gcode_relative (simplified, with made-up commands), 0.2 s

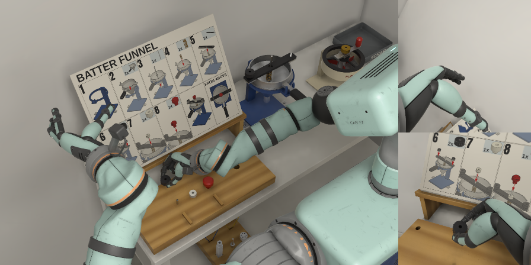R 509 148 84, 9 58 -81, 99 -15 0, 12, tips 12 22 104, 13 56 105, 5 37 54. L 413 350 551, 82 -57 -5, -56 -82 14, 81, tips 13 10 103, 18 -89 104, 3 -89 105. Base. Camera -239 542 1230, 55 -37 -75, -57 -82 -1

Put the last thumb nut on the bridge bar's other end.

T1 G91 G1 X3.1 Y-39.2 Z18.6 A-0.1 B0.0 C-4.0 S0.0
